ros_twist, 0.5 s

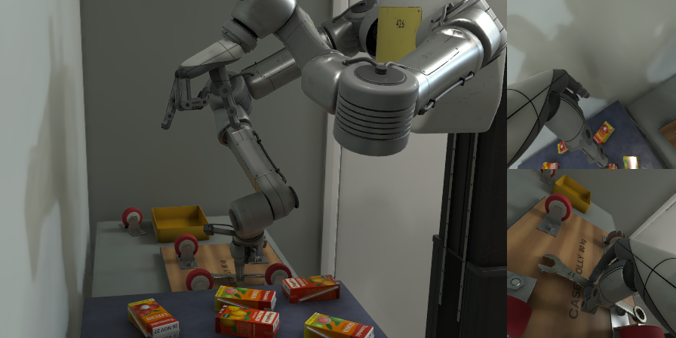R 431 -102 836, 2 -10 -99, -23 -97 9, 3, tips 18 38 122, 19 65 123, 7 49 68, -11 46 60. L 557 177 1252, 0 0 -100, -100 0 0, 73, tips 9 10 133, 16 -110 135, 7 -47 80, -11 -43 72. Base. Camera 688 1297 1445, -19 -95 -24, -98 19 2

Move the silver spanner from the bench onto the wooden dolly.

right_twist: {linear: {x: -0.001, y: -0.002, z: -0.014}, angular: {x: 0.00, y: -0.01, z: 0.00}}
right_gripper: {position: 0.000}
right_thumb: {thumb_x: 0.002, thumb_y: -0.005, thumb_z: 0.002}
right_index: {index_x: 0.000, index_y: 0.008, index_z: 0.005}
right_middle: {middle_x: 0.000, middle_y: 0.000, middle_z: 0.000}
right_ring: {ring_x: 0.000, ring_y: 0.000, ring_z: 0.000}
left_twist: {linear: {x: 0.000, y: 0.000, z: 0.000}, angular: {x: 0.00, y: 0.00, z: 0.00}}
left_gripper: {position: 0.073}
left_thumb: {thumb_x: 0.000, thumb_y: 0.000, thumb_z: 0.000}
left_index: {index_x: 0.000, index_y: 0.000, index_z: 0.000}
left_middle: {middle_x: 0.000, middle_y: 0.000, middle_z: 0.000}
left_ring: {ring_x: 0.000, ring_y: 0.000, ring_z: 0.000}
cmd_vel: {linear: {x: 0.000, y: 0.000}, angular: {z: 0.000}}
